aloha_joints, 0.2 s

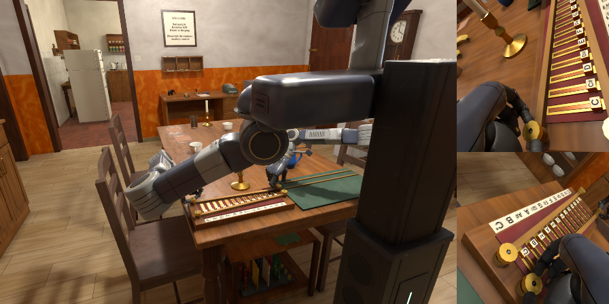R joints 31 63 -90 67 102 -72 -82, 470 -69 809, 0 0 -100, -36 93 0, 10, tips 17 28 107, 18 64 108, 7 43 67, -9 40 59, -21 39 53. L joints 68 62 -91 72 97 -63 -67, 494 309 808, -1 1 -100, -46 89 1, 10, tips 18 -28 107, 18 -64 108, 7 -44 66, -9 -40 59, -21 -40 53. Torso joints 575. Base. Camera -413 464 1375, 88 -30 -36, -33 -94 -1
[1.193, 1.087, -1.588, 1.259, 1.699, -1.104, -1.170, 0.11, 0.018, -0.028, 0.107, 0.018, -0.064, 0.108, 0.007, -0.044, 0.066, -0.009, -0.040, 0.059, -0.021, -0.040, 0.053, 0.545, 1.106, -1.565, 1.168, 1.785, -1.259, -1.438, 0.11, 0.017, 0.028, 0.107, 0.018, 0.064, 0.108, 0.007, 0.043, 0.067, -0.009, 0.040, 0.059, -0.021, 0.039, 0.053, 0.575, 0.000, 0.000, 0.000]

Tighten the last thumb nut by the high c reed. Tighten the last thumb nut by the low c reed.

[1.023, 1.124, -1.527, 1.037, 1.817, -1.359, -1.602, 0.00, 0.018, -0.033, 0.105, 0.020, -0.055, 0.104, 0.007, -0.044, 0.064, -0.010, -0.041, 0.057, -0.021, -0.040, 0.052, 0.712, 1.073, -1.647, 1.386, 1.625, -0.997, -0.997, 0.00, 0.018, 0.034, 0.104, 0.019, 0.056, 0.104, 0.007, 0.043, 0.065, -0.010, 0.041, 0.057, -0.021, 0.040, 0.052, 0.575, 0.000, 0.000, 0.000]
